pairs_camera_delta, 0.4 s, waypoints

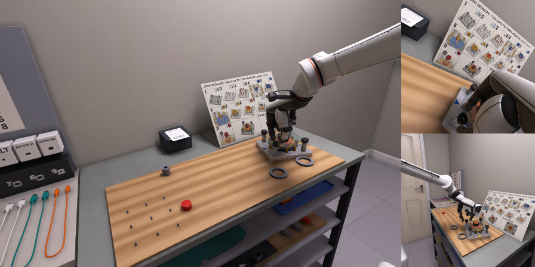R 282 23 774, 9 91 41, -16 -39 91, 20, tips 21 37 177, 21 96 178, 9 61 105, -14 57 93, -30 55 85. Base. Camera 1257, -8 -91 -42

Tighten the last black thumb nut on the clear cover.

position x=+0 y=+6 z=+3 rotation rx=-0.4 ry=-1.5 rz=-0.2 thumb thumb_x=+0 thumb_y=+0 thumb_z=+0 index index_x=-1 index_y=+0 index_z=+0 middle middle_x=-1 middle_y=+1 middle_z=+0 ring ring_x=+0 ring_y=+0 ring_z=+0 little little_x=+0 little_y=+0 little_z=+0 | base forward=+0 left=+0 turn_left=+0.0
